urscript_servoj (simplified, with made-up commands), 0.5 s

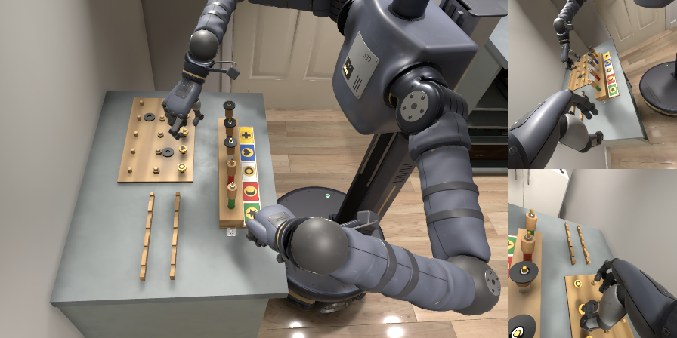R joints 83 35 -89 104 68 -52 31, 538 -17 109, -3 7 -100, 71 70 3, 27, tips 16 18 107, 16 76 108, 6 44 74, -10 40 66, -22 39 59. L joints 25 71 0 102 110 -99 -54, 414 389 204, 0 0 -100, -21 98 0, 31, tips 15 -24 124, 24 -70 125, 6 -70 125, -10 -40 66, -21 -39 60. Torso joints 673. Base. Camera 571 695 829, -19 -61 -77, -98 21 8
right: servoj([1.4478, 0.6071, -1.5567, 1.8116, 1.1929, -0.9076, 0.5476])
right: rq_move(184)
right: set_thumb([0.016, 0.018, 0.107])
right: set_index([0.016, 0.076, 0.108])
right: set_middle([0.006, 0.044, 0.074])
right: set_ring([-0.010, 0.040, 0.066])
right: set_little([-0.022, 0.039, 0.059])
left: servoj([0.4400, 1.2412, -0.0087, 1.7788, 1.9232, -1.7218, -0.9439])
left: rq_move(173)
left: set_thumb([0.015, -0.024, 0.124])
left: set_index([0.024, -0.070, 0.125])
left: set_middle([0.006, -0.070, 0.125])
left: set_ring([-0.010, -0.040, 0.066])
left: set_little([-0.021, -0.039, 0.060])
set_torso([0.673])
set_base([0.000, 0.000, 0.0000])

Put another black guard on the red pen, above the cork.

right: servoj([1.3432, 0.5378, -1.5464, 1.4391, 1.5719, -0.8300, -0.2928])
right: rq_move(183)
right: set_thumb([0.016, 0.017, 0.107])
right: set_middle([0.006, 0.044, 0.073])
right: set_little([-0.021, 0.039, 0.059])
left: servoj([0.4391, 1.2416, -0.0080, 1.7789, 1.9234, -1.7217, -0.9442])
left: rq_move(175)
left: set_thumb([0.016, -0.024, 0.124])
left: set_index([0.024, -0.069, 0.125])
left: set_ring([-0.010, -0.040, 0.065])
left: set_little([-0.021, -0.039, 0.059])
